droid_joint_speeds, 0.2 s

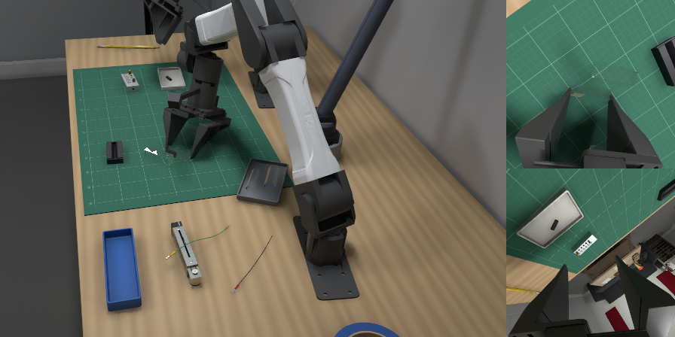R joints -27 -18 126 47 61 -5, 316 -339 118, 55 27 -79, 13 90 41, 75. L joints 67 42 77 71 108 -59, 289 -12 15, 22 28 -93, 80 -61 0, 59. Camera 314 953 660, -15 -80 -58, -99 14 6

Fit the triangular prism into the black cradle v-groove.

[0.00, 0.00, 0.00, 0.00, 0.00, 0.00, 0.00, 0.00, 0.00, -0.06, 0.15, 0.00, 0.01, 0.25]
